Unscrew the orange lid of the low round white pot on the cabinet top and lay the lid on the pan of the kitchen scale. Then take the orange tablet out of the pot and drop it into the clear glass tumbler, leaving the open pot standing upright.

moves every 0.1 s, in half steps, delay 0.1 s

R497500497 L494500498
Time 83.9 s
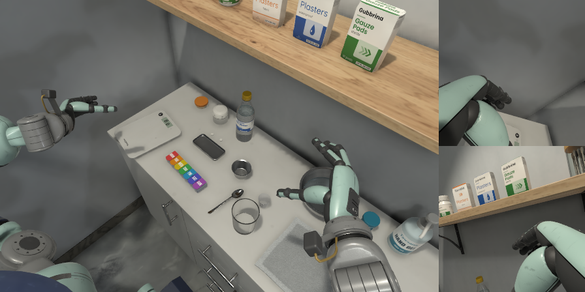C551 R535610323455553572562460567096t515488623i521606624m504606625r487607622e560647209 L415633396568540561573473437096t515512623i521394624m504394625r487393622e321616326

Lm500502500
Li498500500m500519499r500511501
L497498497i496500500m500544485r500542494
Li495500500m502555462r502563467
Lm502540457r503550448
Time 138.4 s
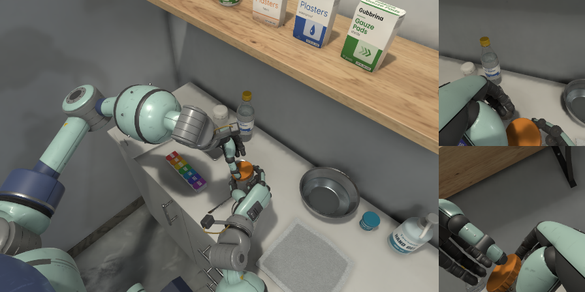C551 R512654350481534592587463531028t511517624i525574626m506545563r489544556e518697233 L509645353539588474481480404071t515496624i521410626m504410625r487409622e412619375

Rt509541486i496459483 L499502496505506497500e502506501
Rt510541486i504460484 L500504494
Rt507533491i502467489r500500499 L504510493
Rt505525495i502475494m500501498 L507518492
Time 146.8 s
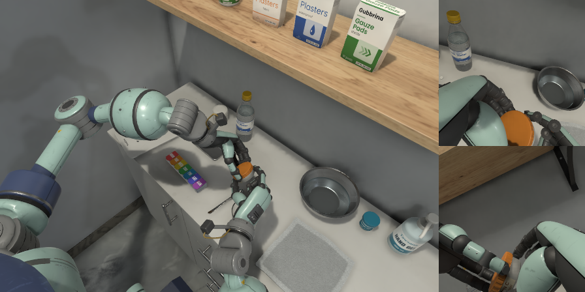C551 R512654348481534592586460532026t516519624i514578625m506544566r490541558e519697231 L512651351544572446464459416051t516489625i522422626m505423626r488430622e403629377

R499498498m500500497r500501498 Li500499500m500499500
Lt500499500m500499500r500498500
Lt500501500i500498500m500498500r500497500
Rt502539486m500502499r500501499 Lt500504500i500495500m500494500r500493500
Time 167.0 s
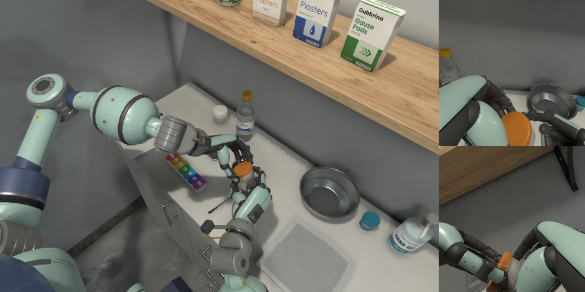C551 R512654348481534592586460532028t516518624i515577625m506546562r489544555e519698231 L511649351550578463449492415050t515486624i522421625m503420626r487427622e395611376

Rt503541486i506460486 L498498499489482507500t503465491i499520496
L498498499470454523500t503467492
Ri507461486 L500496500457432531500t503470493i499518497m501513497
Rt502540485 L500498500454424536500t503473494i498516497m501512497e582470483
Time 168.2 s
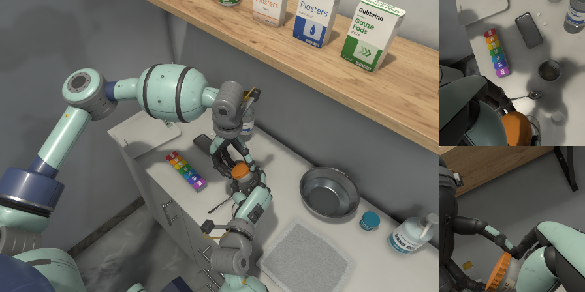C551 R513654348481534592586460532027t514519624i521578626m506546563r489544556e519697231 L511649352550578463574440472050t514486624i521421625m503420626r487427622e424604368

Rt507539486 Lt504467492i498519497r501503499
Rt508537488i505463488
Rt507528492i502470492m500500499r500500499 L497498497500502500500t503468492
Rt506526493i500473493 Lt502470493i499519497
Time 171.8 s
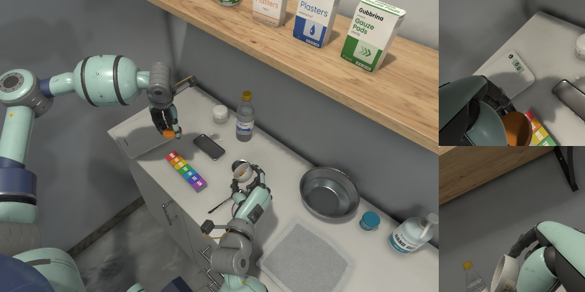C551 R512654348481534592585459532028t513518624i514577625m506546562r490544556e519698231 L456661399517595474546470416051t515486624i521421626m504420626r487428622e373609373

Rt504538487i506464488 L402564586523540507500e434554489
Rt502530492i505472493r499500499 L406576579523540507500e440548484
Rt501522495i504480496m500500499 L418592567525540507500
Rt501519496i504482497r500500499 L429596556523538507500
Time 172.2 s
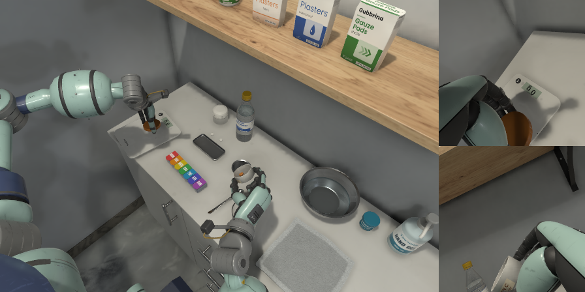C551 R512654348481534592585459532029t516518625i514577625m506546562r489544555e519698231 L433679419504599490517489402051t515486624i521421626m504420626r487428622e355621368

L446590542519532506500
Rt501524494i502477495m500500501 L460570528513524504500
Rt501528493i502473493r500500501 L480538513508514502500
Rt502532491i503469491 L493514502
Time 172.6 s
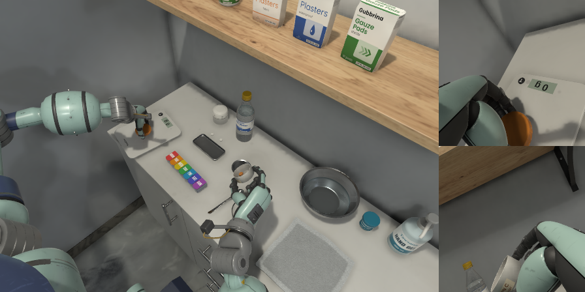C551 R512654348481534592585459532029t515518624i515577625m506546562r490544555e519698231 L425693426500600499499499400051t515486624i521421626m504420626r487428622e348626365

Rt503535489i505466490
Rt503539487i506463488
Rt504541485i507461486
Li498515497m502511497r500499500
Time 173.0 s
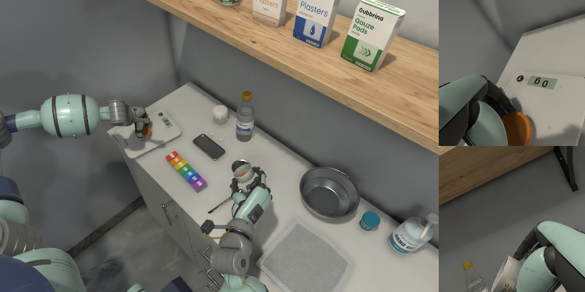C551 R512654348481534592585459532028t515518624i513577625m506546562r490544556e519698231 L425694426500600500498500400051t515486624i521421626m504420626r487428622e349626365

L498496499
L500496500
Rt502537488i506463488 Lt502472494i499516497r500503499
Rt501529492i505471492m500500499r500500499 Lt502470493i499517497
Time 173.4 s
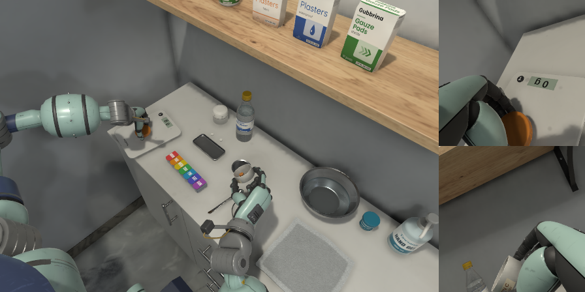C551 R512654348481534592585459532028t515519624i513577625m506546562r490544556e519698231 L425694427500600500498500400051t515486624i521421625m505420626r487428622e349626365

Rt500521495i504479496 Lt502469493m501512498
Rt500519496i504481497 Li499518497r500501500
L497502497
Rt502524495i503477495m500500501 L497506497501500498500
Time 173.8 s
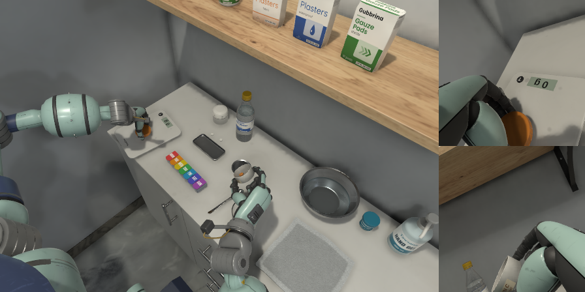C551 R512654348481534592585459532029t514518624i515577625m506546562r490544555e519698231 L425694427500600500498500400051t515486624i521421625m505420626r487429621e349626365

Rt503528493i503473493r500500501 L497508497
Rt503532491i503469491 L497506497t502471493i499516497m500511497
Rt504535489i503466489 L497506497
Rt505539487i504462487 L499506498
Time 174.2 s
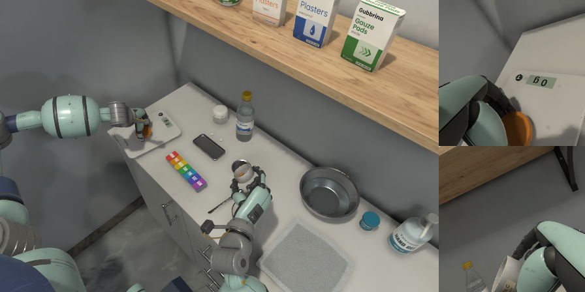C551 R512654348481534592585459532028t513518624i514577625m506546562r490544556e519698231 L425696426501600500498500400051t515486624i521421625m504420626r487429621e349627365

Rt505541486i506461486 L498506499
L498506499
Rt506540486 L497506497
L497506497
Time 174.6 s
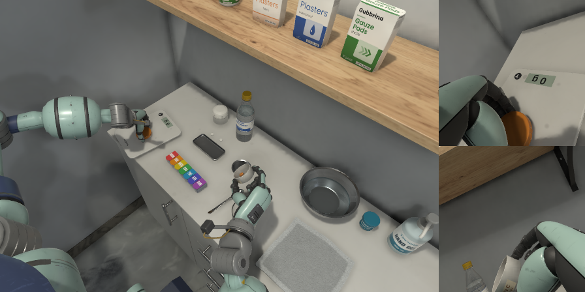C551 R512654348481534592585459532028t513518624i515577625m506546562r490544556e519698231 L425697427500600500499500400051t515486624i521420625m504420626r487429621e349627365

L497506497
L499508498
R499498498t505539486i505462487 L499498498
Rt505535489i505466490
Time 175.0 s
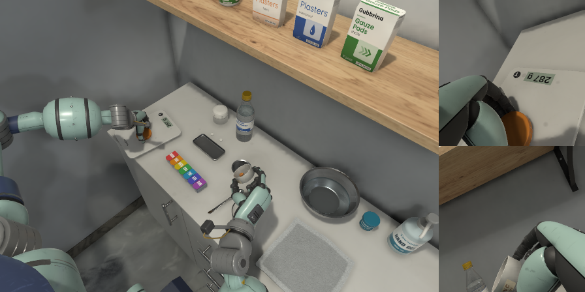C551 R512654348481534592585459532028t514518624i515577625m506546562r490544556e519698231 L425698427501600501499501400051t515486624i520421625m504420625r487429621e349627365

hold
Rt509534489i495465488
hold
hold
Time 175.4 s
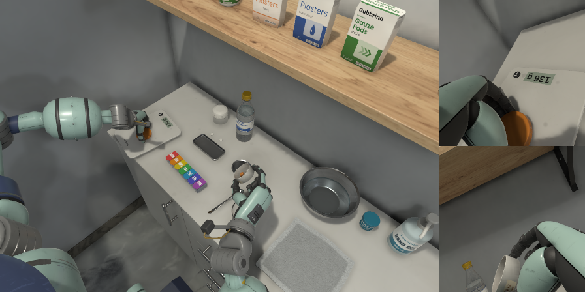C551 R513654348481534592585459532028t514519624i518577625m506546562r490544556e519698231 L425698426500600500499500400051t515486624i520420625m504420625r487429621e349627365

Rt506540486i504461486 Lt500483498i500510499m501507499r501500500
Ri504461486 Lt500497500i500502500m500501500r501500500
Rt502539487i506463488 Lt500501500i500499500m500499500r500499500
Rt499531491i505470492m500500499r500500499
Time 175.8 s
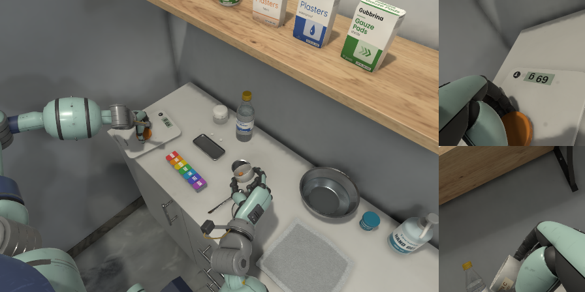C551 R513654348481534592585459532028t519518624i513577625m506546562r490544556e519698231 L425698426500600500499500400054t515488624i521420625m504420625r488429621e349627365

Rt498523495i504478496 Li499499500m500499500r499498500
Rt497519496i503482497 Lt500500499i499499500m500499500
Lt500503500i500496500m500495500r500496500
Rt500523495i503478495m500500501 Lt500508500i500492500m500491500r500489500
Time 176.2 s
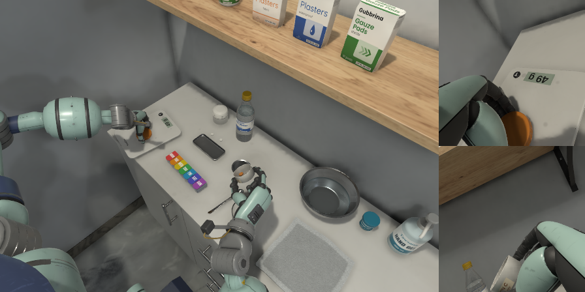C551 R513654348481534592585459532029t516518624i514578625m506546562r490544555e519698231 L425698427501600500499500400057t515489624i520417625m504417625r487426621e349627365

Rt502528493i504473493r500500501 Lt500510500i501490500m500488500r500484500
Rt503532491i505469492 Lt500507500m500489499r500485500
Rt503536489i505466490 Li500497500m501492499
Rt503539487i505463488 Lm500499500
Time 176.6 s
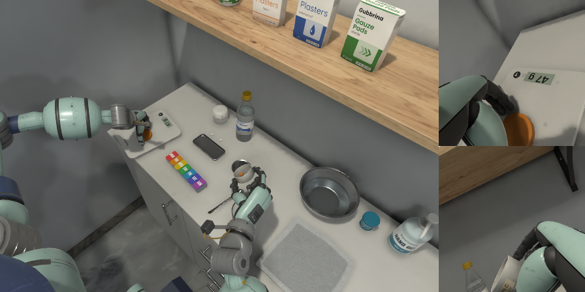C551 R513654348481534592585459532028t515518624i516577625m506546563r490544556e519698231 L425698427501600500499500400078t515499624i521408625m504404625r487409621e349627365

Rt503541486i504461486 Lm500504500
Rt505541486 Li500501500
Rt509540486i497461485 Lt500499500m500503500
hold
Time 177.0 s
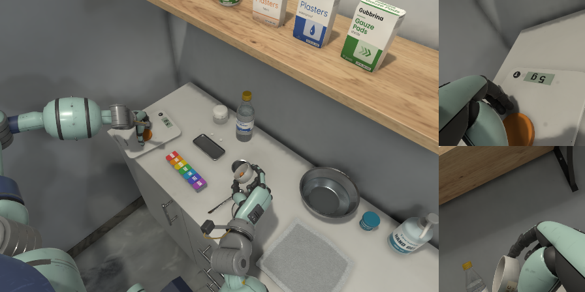C551 R513654348481534592585459532027t510519624i522576626m506546563r490544556e519698231 L425698427501600500499500400076t515499624i521408625m504408625r487408621e349627365

Rt511540485
L501484498
L506448500
L518414497499500496500
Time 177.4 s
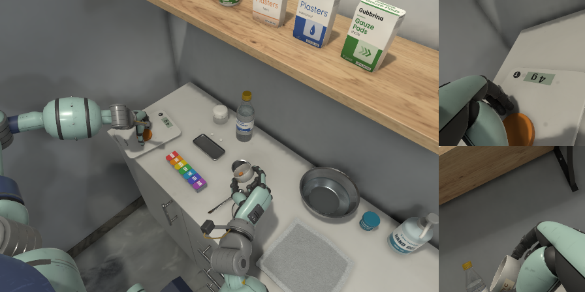C551 R513654348481534592585459532028t519518624i517577625m506546563r490544556e519698231 L426694427501600500499500400075t515498624i521408625m504408625r487408621e349626365

Rt502540486i503461486 L540392485496500484500
L563390469492502471500
L586404450489502453500
L600424438486504442500
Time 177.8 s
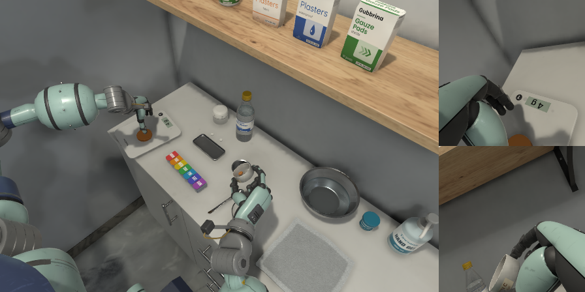C551 R513654348481534592585459532028t516518624i521577626m506546563r490544556e519698231 L436674422516599497497497400075t515498624i521408625m504408625r487408621e348624365

Rt506540485i499460485 L605438433485504439500e522484511
L606444429485504439500
Rt508540485 L602446422485504439500
Rt504535489i504467490 L598452410483504437500
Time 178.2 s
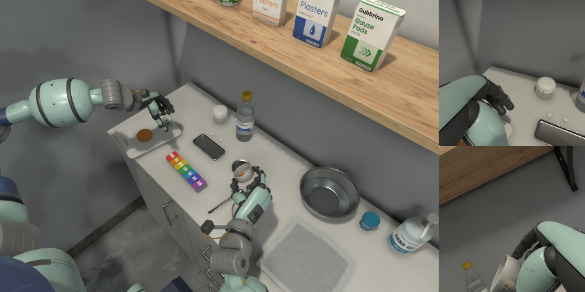C551 R513654348481534592585459532028t519518624i514577625m506546563r490544556e519698231 L460661408556582486492489401075t515498624i521408625m504408625r487408621e349623365

Rt500527493i504475494m500500499r500500499 L588458399485504437500
Rt497519496i503483497 L579464390485504439500
Rt496519496 L563470392485504445500
L553476397488504450500
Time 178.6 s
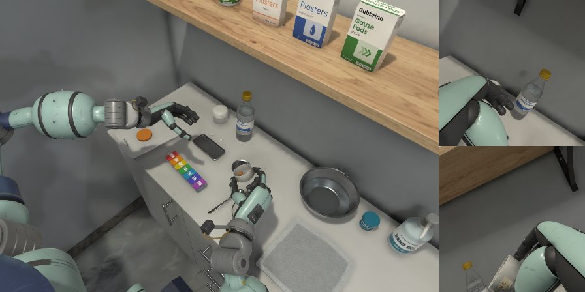C551 R513654348481534592585459532029t519518625i514577625m506546562r490544555e519698231 L481650384586545476481483403075t515498624i521408625m504408625r487408621e351625366

Rt499522495i503479496m500500501r500500501 L540484422490502462500
Rt500527493i503475494 L523494450493502475500e539506518
Rt501531491i504471492 L513500470496500484500
Rt502535489i505467490 L511500476497500489500
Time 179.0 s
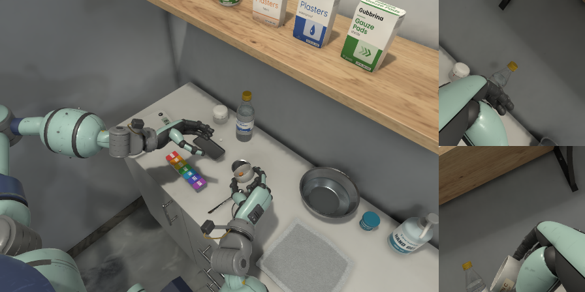C551 R513654348481534592586459532029t517518624i514577625m506546562r490544556e519698231 L487648372593526473477483404075t515498624i521408625m504408625r487408621e355627368

Rt502539487i506463488 L512504474495500488500
Rt502540486i505461486e506496502 L512502474496502486500e531528513
L512502474498502487500e530542511
Rt507540486i498460485 L512502474497500489500e531560509
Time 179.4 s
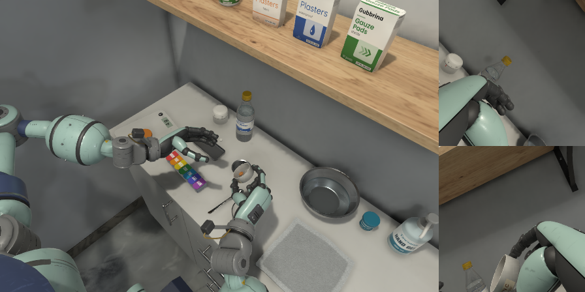C551 R513654348481534592586460532027t512519624i524577626m506546563r490544556e519697231 L490648367594517471474483405075t515498624i521408625m504408625r487408621e358632369

Rt510539486 L512502472497500489500e531564507
Rt512539486 L512506472498500487500e532568503
Rt506538488i506464489 L513510470496502484500e532580497
Rt501530492i505472493m500500499r500500499 L514518467495502482500e533596489
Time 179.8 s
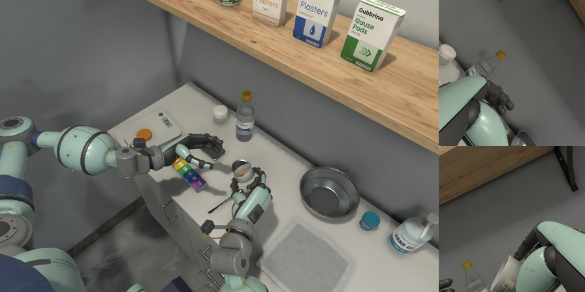C551 R513654348481534592585459532028t520518624i513577625m506546563r490544556e519698231 L494649361595507470472483406075t515498624i521408625m504408625r487408621e361645369

Rt497521495i503480496 L517522465495500482500e534604483
Rt496519496i503482497 L512518472496500486500e533586481
L505512485498500493500
Rt500524495i504478496m500500501
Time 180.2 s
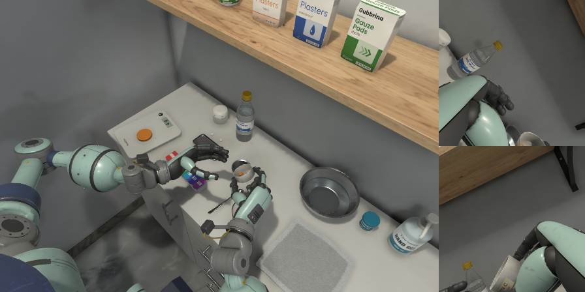C551 R513654348481534592585459532029t516518624i514577625m506546562r490544555e519698231 L497652356595497470470483406075t515498624i521408625m504408625r487408621e364660365

Rt502528493i504473494r500500501
Rt502532491i504470492
Rt502535489i504466489
Rt503539487i505462487
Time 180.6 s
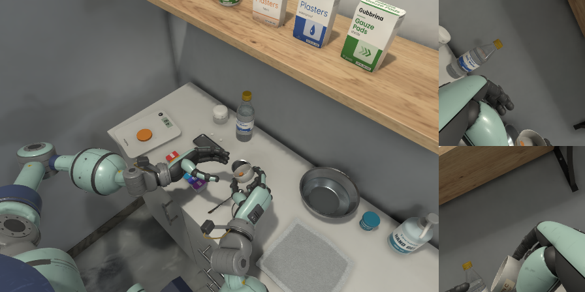C551 R513654348481534592585459532028t516518624i515577625m506546563r490544556e519698231 L497652356595497470470483406075t515498624i521408625m504408625r487408621e364660365

Rt503541486i505461486
Ri506461486
hold
Rt508540486
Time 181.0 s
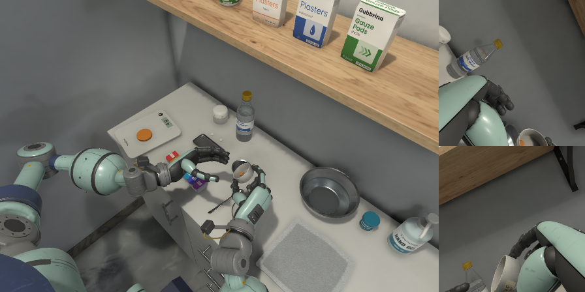C551 R513654348481534592585459532028t512519624i517577625m506546563r490544556e519698231 L497652356595497470470483406075t515498624i521408625m504408625r487408621e364660365

hold
Rt507535489i504467490r500500499
Rt504529492i504472493 Lt500501500i500498500m500504500r500501500
Rt502529492 Lt500505500i498494500m500521493r500515498
